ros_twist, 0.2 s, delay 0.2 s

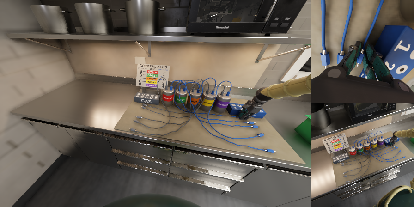R 815 -599 34, 15 2 -99, 99 0 15, 18. Base. Camera 137 10 603, 80 10 -60, 13 -99 0

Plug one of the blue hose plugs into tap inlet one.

twist: {linear: {x: 0.000, y: 0.008, z: 0.125}, angular: {x: 0.19, y: -0.44, z: -0.36}}
gripper: {position: 0.000}
cmd_vel: {linear: {x: 0.000, y: 0.000}, angular: {z: 0.00}}
